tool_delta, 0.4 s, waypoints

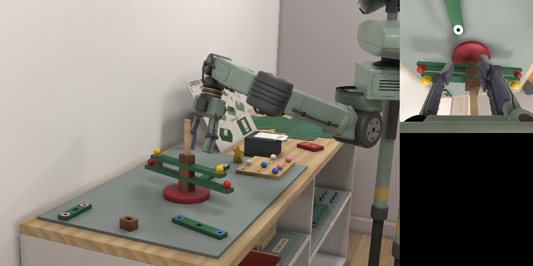R 8 442 1663, -21 94 -27, 80 0 -61, 48. Base. Camera 585, 0 24 97, 100 -2 0

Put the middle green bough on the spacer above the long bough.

R634461529497540481497 B500500500
